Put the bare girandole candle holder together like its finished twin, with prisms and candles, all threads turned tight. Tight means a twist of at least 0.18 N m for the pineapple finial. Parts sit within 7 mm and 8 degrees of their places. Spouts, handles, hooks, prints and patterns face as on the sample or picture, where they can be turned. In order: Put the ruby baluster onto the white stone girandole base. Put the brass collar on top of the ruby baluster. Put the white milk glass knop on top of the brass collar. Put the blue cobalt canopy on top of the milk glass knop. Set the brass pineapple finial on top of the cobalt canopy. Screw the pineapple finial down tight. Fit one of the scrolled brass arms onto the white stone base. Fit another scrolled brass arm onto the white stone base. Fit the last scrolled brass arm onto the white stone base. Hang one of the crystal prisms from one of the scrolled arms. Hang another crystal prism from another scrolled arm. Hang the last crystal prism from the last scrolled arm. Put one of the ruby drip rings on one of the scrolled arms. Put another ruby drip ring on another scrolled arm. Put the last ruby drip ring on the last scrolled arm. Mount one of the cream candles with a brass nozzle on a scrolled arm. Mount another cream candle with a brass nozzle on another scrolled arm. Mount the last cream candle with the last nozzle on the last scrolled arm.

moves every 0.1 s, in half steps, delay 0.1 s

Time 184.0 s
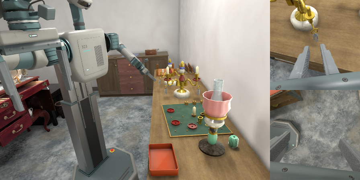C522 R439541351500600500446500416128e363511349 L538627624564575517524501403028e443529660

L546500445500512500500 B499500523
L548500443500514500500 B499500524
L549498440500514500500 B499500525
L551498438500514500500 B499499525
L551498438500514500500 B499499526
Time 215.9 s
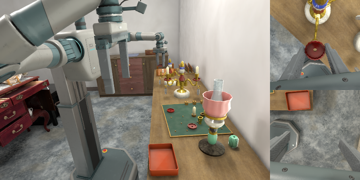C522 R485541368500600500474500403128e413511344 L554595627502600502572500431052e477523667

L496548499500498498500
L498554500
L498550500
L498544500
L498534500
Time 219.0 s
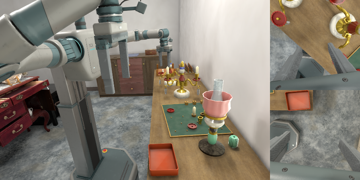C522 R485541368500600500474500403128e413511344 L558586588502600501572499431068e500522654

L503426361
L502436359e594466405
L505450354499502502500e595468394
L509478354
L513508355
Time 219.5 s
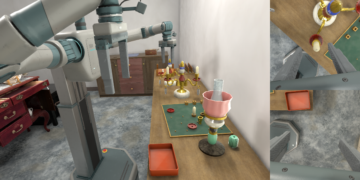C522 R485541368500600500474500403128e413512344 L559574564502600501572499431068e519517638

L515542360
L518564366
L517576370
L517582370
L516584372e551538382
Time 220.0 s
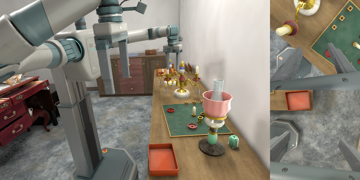C522 R485541368500600500474500403128e413511344 L563582534501600502572500430068e534518616

L516584372
L514584373498502499500
L513584371
L511584371
L511584371
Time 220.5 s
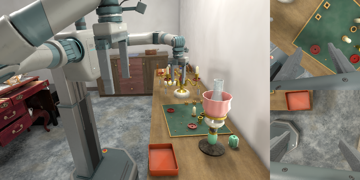C522 R485541367500600500474500403128e413511344 L566599509501600501571500430068e543526593

L511582371498500500500
L511582371e505548363
L511584371
L511582371498502499500
L512584373
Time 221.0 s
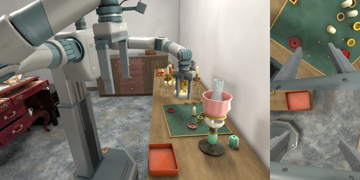C522 R485541367500600500474500403128e413511344 L569615484500600501571501430068e546536567

L512582373
L512580375
L511578378
L510568392
L507554414
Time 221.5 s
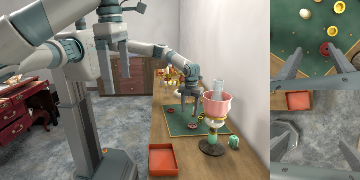C522 R485541367500600500474500403128e413511344 L571631459499600501570501429068e541546540

L506536443
hold
L501506489498500499500
L500500500
hold
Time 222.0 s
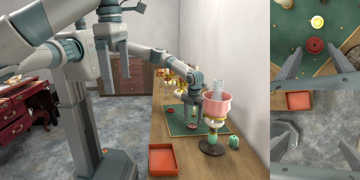C522 R485541367500600500474500403128e413511344 L572638450500600500570500429068e534551524

hold
hold
hold
hold
L499496506
Le498496492
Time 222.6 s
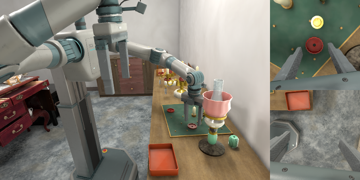C522 R485541367500600500474500403128e413511344 L573638450500600500570500429068e534551524

hold
hold
L499498502
hold
hold
L499520502
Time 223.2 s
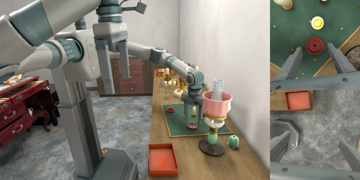C522 R485541367500600500474500403128e413511344 L573638450500600500570500429068e534550524

L497538503
L497550503
L497544503
L497528503
hold
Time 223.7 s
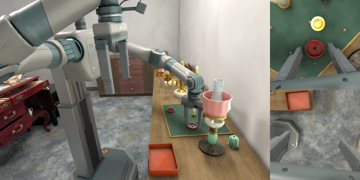C522 R485541367500600500474500403128e413511344 L573644450500600500570500429068e532554522

hold
hold
L499498504500500500460
L499498504500500500460
L499498502500500500460
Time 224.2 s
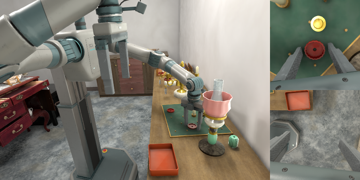C522 R485541368500600500474500403128e413511344 L573646450500600500570500429068e531555522

L497498503500500500490
L497498503500500500490
L497498503500500500490
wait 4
L499472504
L500444510e518466514
L513412534500502500500
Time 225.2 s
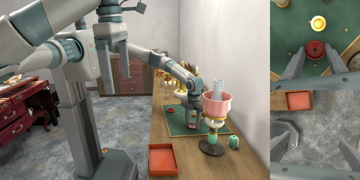C522 R485541367500600500474500403128e413511344 L573645450500600500570500429052e531555522

L524396562
L538394594500504500500
L546400610500504502500
L549408622500504502500e541448607
L548412626500504502500e534448611
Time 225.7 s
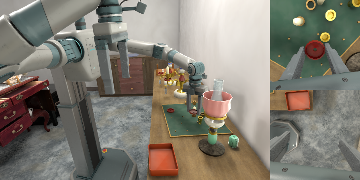C522 R485541368500600500474500403128e413511344 L579626463500600500569500428052e540545537

L548412628500504502500e527446611
L544414629500506502500
L542414630500506502500
L541414632
L539414633500504502500
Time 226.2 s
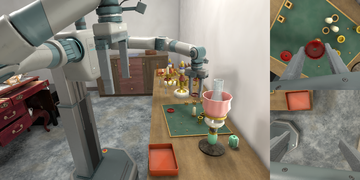C522 R485541368500600500474500403128e413511344 L588610487500600500567500425052e546535559

L539414633500504500500e503452594
L537414631500506500500e498452591
L533414632e495452588
L531412632502506501500e491454587
L527412633e485456582
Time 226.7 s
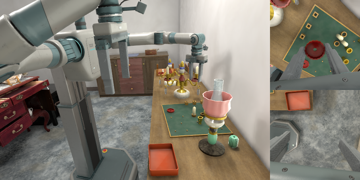C522 R485541368500600500474500403128e413511344 L595596510500600500564500424052e546526580

L524410632500506502500e484458578
L522410632e478456580
L519414635500506500500
L518422640
L518440646502506501500
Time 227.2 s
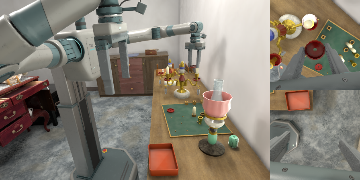C522 R485541368500600500474500403128e413511344 L600578537499600500561501421052e542517597

L519460652
L518482656500506502500e470494571
L517498661e467498574
L515506661500506500500
L511510662502506500500
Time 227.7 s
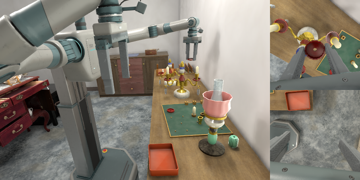C522 R485541368500600500474500403128e413511344 L604572566498600500559501419052e536514612

L509510661502506500500
L504512660502506500500
L502518658
L499530655500506500500e469510549
L495550647
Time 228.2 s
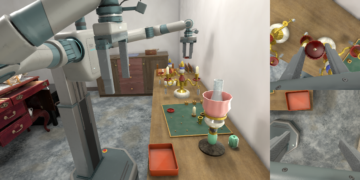C522 R485541368500600500474500403128e413511344 L605575596498600501555502417052e528516626

L493570638502506501500
L492584628
L491588613502504500500
L492578593
L493560570
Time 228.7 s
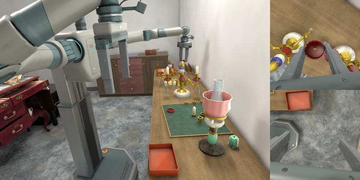C522 R485541368500600500474500403128e413512344 L605589621497600501553502415052e522521634

L494534543
L495516522
hold
hold
hold
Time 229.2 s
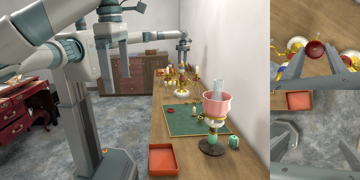C522 R485541368500600500474500403128e413512344 L604595629498600501552502415052e520525636

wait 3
L497498497
L497498497500502500500
hold
hold
L498496499500500500500
hold
